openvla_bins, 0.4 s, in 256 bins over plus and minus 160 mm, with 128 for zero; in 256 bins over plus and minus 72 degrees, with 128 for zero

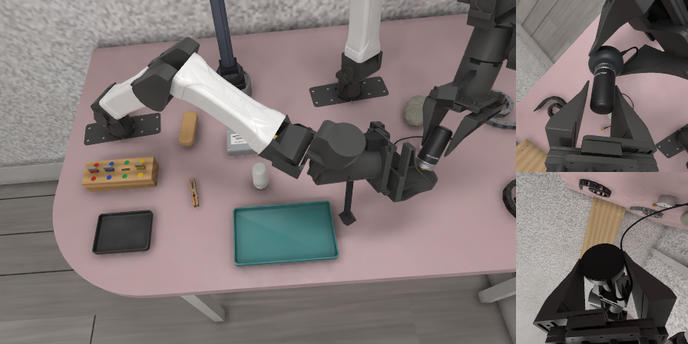R 286 10 635, 98 -12 16, -20 -49 85, 64. L 310 -47 605, -6 82 57, -62 -48 62, 39. Camera 710, -7 -50 -87

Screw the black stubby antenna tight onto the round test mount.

128 129 127 128 128 129 202 127 128 129 128 128 129 101
